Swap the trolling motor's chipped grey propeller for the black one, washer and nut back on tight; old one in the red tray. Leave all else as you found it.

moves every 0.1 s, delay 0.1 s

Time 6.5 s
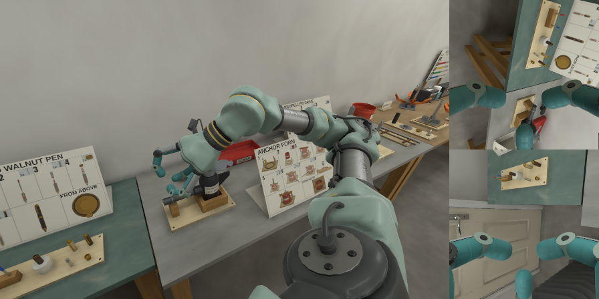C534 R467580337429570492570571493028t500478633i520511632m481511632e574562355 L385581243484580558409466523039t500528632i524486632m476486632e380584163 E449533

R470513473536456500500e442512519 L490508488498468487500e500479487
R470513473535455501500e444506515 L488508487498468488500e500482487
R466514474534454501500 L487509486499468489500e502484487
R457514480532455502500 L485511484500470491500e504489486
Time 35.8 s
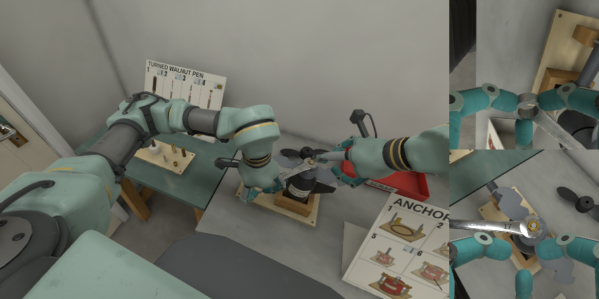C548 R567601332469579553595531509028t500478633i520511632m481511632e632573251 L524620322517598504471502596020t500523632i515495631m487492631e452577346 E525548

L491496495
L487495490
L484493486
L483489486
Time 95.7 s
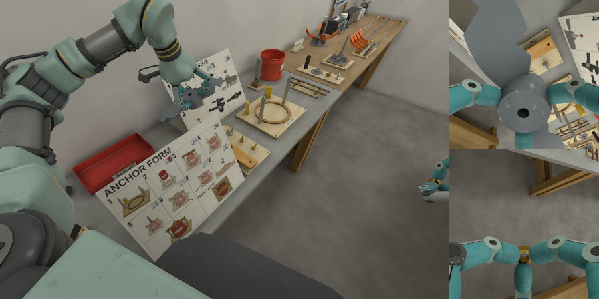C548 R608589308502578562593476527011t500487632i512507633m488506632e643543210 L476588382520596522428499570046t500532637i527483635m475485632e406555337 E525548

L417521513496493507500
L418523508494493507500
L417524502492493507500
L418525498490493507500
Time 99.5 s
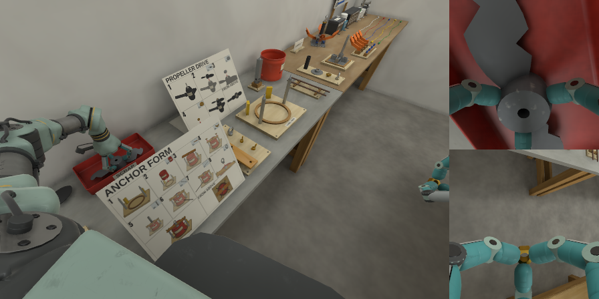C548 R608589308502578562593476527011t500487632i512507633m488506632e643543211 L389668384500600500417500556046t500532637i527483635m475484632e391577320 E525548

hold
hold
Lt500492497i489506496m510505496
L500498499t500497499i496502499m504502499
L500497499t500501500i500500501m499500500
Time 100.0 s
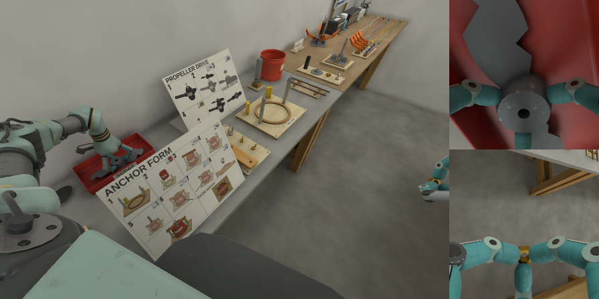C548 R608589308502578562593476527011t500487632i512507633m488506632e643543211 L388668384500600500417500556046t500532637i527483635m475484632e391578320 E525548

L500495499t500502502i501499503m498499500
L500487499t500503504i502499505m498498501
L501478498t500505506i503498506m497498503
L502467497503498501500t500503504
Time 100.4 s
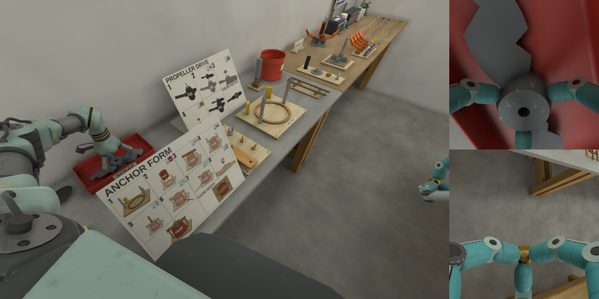C548 R608589308502578562593476527011t500487632i512507633m488506632e643543211 L388667384500600500417500556052t500535639i530482638m473483633e391577320 E525548

L504461495507496502500t500501500i501500501m496498505
L507459493515492504500t500501499i500501498m497499504
L512461490521489505500t500500497i500501498
L516467488520489504500i501500499m499500501
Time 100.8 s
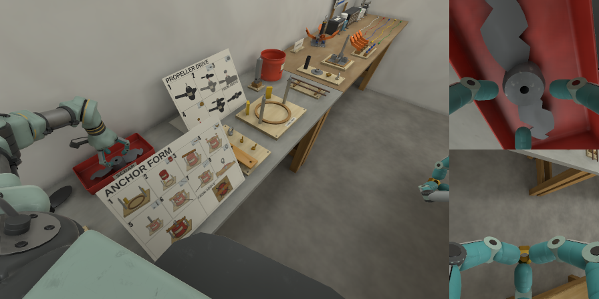C548 R608589308502578562593476527011t500487632i512507633m488506632e643543211 L389656383497600507415494553058t500537642i531481641m468481638e384569315 E525548

L517473488516492502500
L513482491509495500500i501500500
L507491495
hold
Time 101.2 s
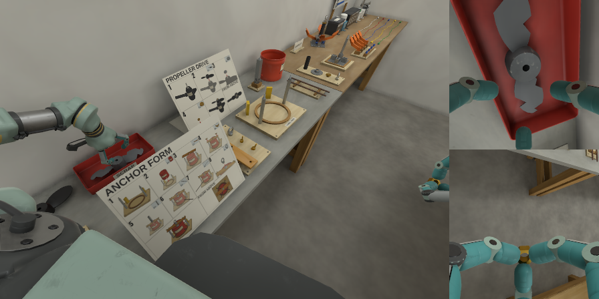C548 R608589308502578562593475527011t500487632i512507633m488506632e643543211 L394647381492596526411481541059t500537640i532481640m468481639e376560306 E525548

hold
hold
hold
hold
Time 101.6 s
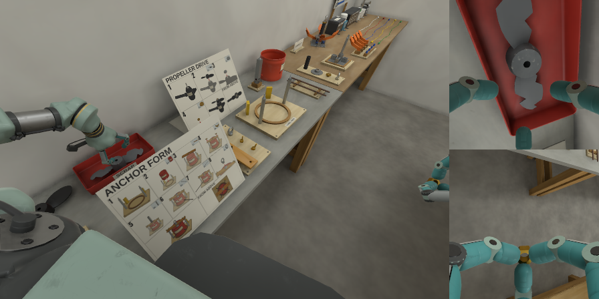C548 R608589308502578562593476527011t500487632i512507633m488506632e643543211 L394647381492596526410482540059t500537639i532481640m468481639e376559305 E525548

hold
L499499498
hold
hold
hold
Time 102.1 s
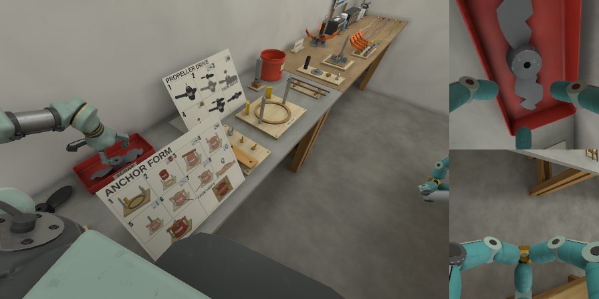C548 R608589308502578562593476527011t500487632i512507633m488506632e643543211 L394647380492596526410482540059t500537639i532481640m468481639e376559306 E525548

L500498499 B499500501
B492502507
B478506518
B462511530
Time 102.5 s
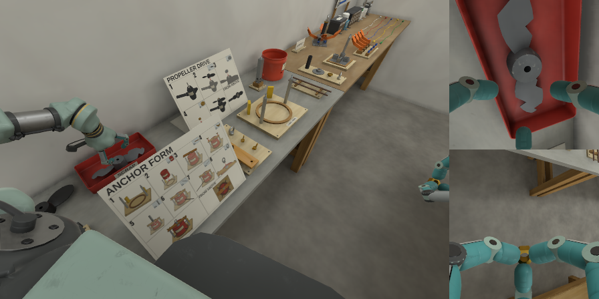C549 R608590308502579562593476527011t500487632i512507633m488506632e642543209 L393647380492596526410481540059t500537639i532481640m468481639e375559306 E525548

B449514540
B443515545
B442514546
B448513541
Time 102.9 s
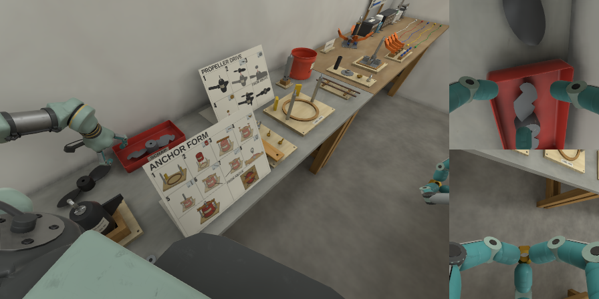C549 R607589307502578562593476527011t500487632i512507633m488506632e642543209 L393646379492596526410481540059t500537639i532481640m468481639e374558303 E525548

B459511533
B474507521
hold
hold
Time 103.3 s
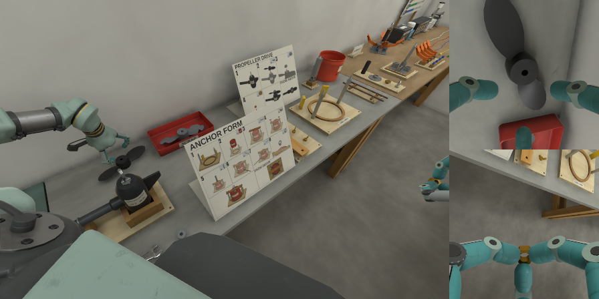C548 R610589309503578563593475527011t500487632i512507633m488506632e646543213 L396646382493596527410482540059t500537639i532481640m468481639e379559309 E525548

hold
hold
hold
hold
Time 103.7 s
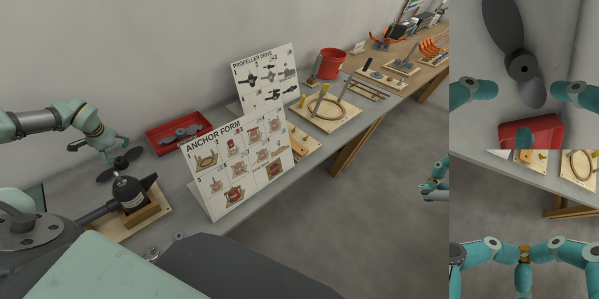C549 R608590308502579562593476528011t500487632i512507633m488506632e642543210 L394647380492596526410482540059t500537639i532481640m468481639e375559305 E525548

hold
hold
hold
R502500500 L499509505496500499500
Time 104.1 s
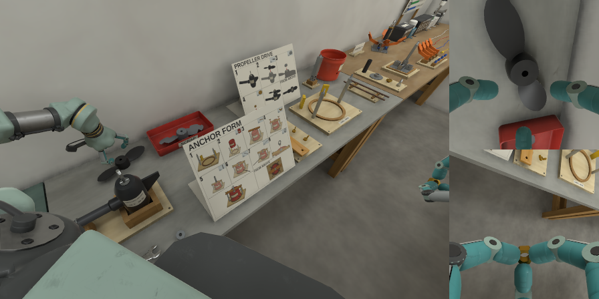C548 R608589308503578562593475527011t500487632i512507633m488506632e644543212 L394647381492596526410482540059t500537639i532481640m468481639e376559306 E525548

L496519508492500498500
L493530511486500496500
L493535512481500495500
L495537510481500494500
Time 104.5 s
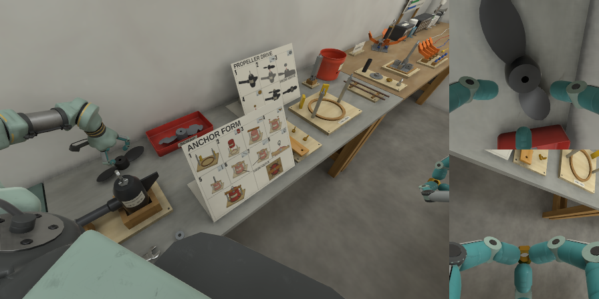C548 R608589308502578562593476527011t500487632i512507633m488506632e643543211 L392653383495598517410488542059t500537639i532481640m468481639e378564310 E525548

L498537507485500495500
L500532504
L500526501
L499516499499500501500
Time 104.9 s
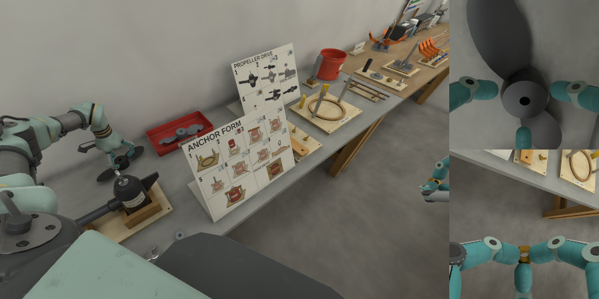C548 R608589308502578562593476527011t500487632i512507633m488506632e643543210 L392666385500600500410500543059t500537639i532481640m468481639e390576320 E525548

hold
hold
hold
hold
hold
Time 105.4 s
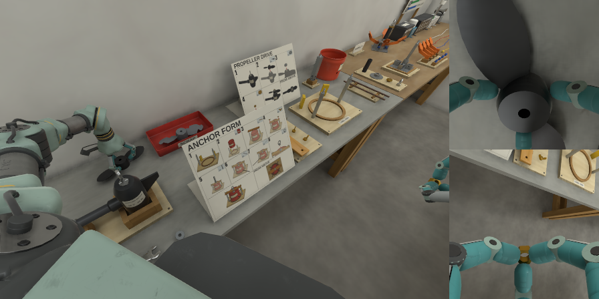C548 R608589308502578562593475527011t500487632i512507633m488506632e643543211 L391669385500600500410500543059t500537639i532481640m468481639e393579322 E525548

Lt500500499i499500498m501501498
Lt500496495i496502494m504503494
L500498498t500495494m504503494
Li496502495m504503495
Li501500500m504502498
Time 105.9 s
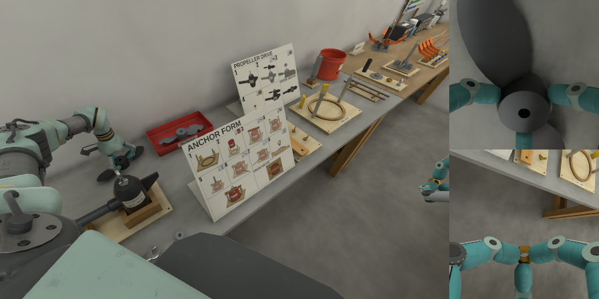C548 R608589308502578562593476527011t500487632i512507633m488506632e643543211 L391669385500600500410500543051t500534635i529483635m471483634e393579322 E525548

Lt500501504i499501500m501501500
Lt500497503i493504498m507504498
Lt500492500i486508494m511507495
Lt500489497i485509493m514508493
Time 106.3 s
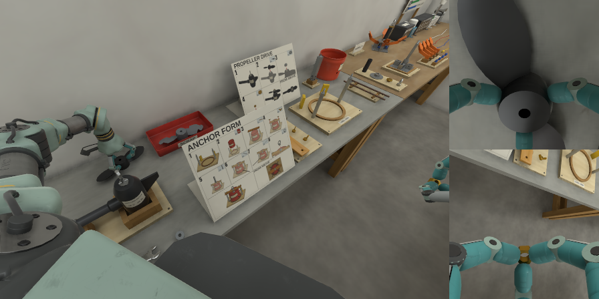C548 R608589308502578562593476527011t500487632i512507633m488506632e643543211 L391669385500600500410500543048t500534637i528484634m473485633e393579322 E525548

L500490499
L500479499
L502463499t500489496
L505449499
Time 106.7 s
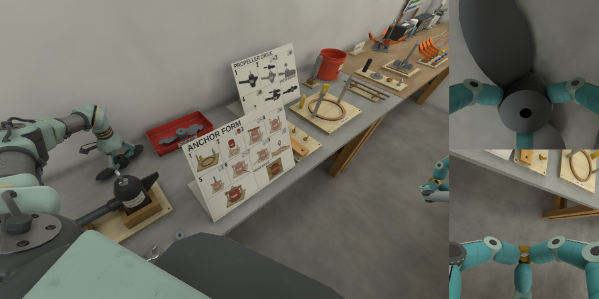C548 R608589308502578562593476527011t500487632i512507633m488506632e643543210 L391666385500600500410500543047t500533638i527485634m474486633e392578321 E525548

L514438502
L524432505500501499500
Rm507499496 L536430508501503498500
L543430510501506497500
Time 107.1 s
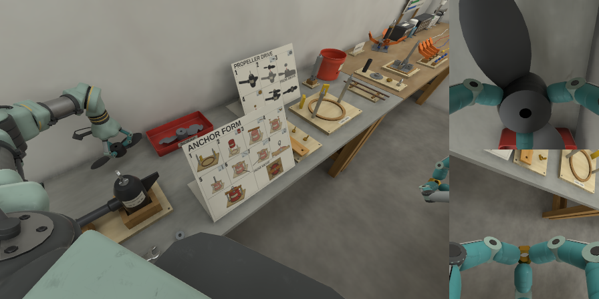C548 R608589308502578562593475527011t500487632i512507633m488506632e643543211 L396647387500600500410500543046t500533638i527485634m474486633e387569319 E525548

L547431511501509497500
L549432511502512496500
L550432511503515495500
L550432510504518494500
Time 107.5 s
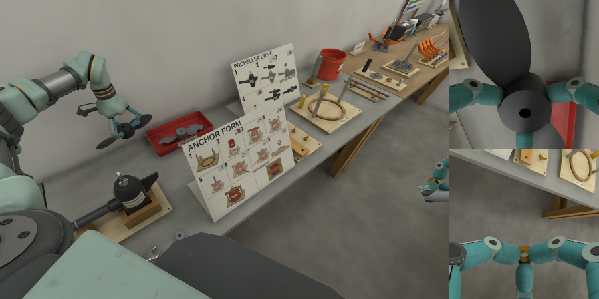C548 R608589308502578562593476527011t500487632i512507633m488507632e643543211 L409628390503600501414502550046t500533638i527485634m474486633e388562321 E525548

L553434508504521493500
L556437505505522493500
Rm506496496 L560442500506524492500
L564446495507525492500
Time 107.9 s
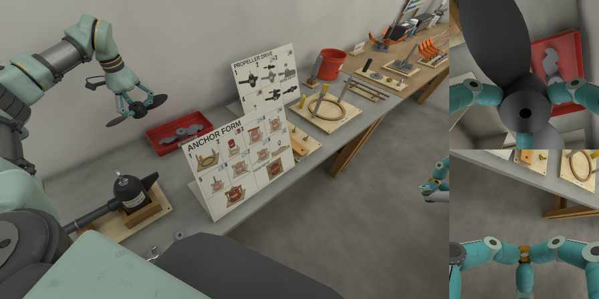C548 R608589308502578562593476527011t500487632i512507633m488507632e643543211 L426606393511599505427505568046t500533638i527485634m474486633e392557326 E525548

L568453490508526492500
L571459485509526492500t500489495i487507494m512506495
L573466480510526493500
L574472475511526493500
